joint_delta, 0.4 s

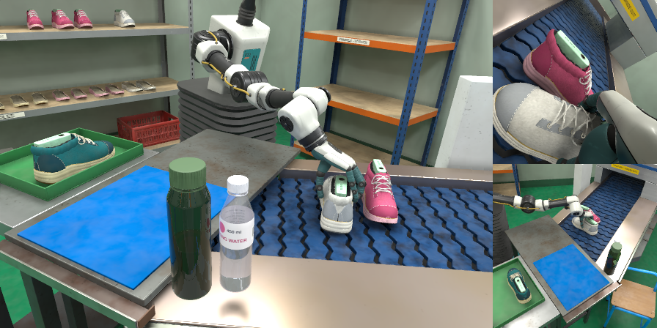R joints 89 9 29 28 -66 -53, 814 -276 2, 17 -8 -98, 78 62 8, 65, tips 15 7 125, 21 87 126, 4 87 126, -13 87 121, -27 89 109. Torso joints 119. Camera 1268 -963 442, -69 59 -42, 64 77 3

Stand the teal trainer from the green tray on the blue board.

R485502657476379580518t500491500i500508500m500509500r500509500l499508497
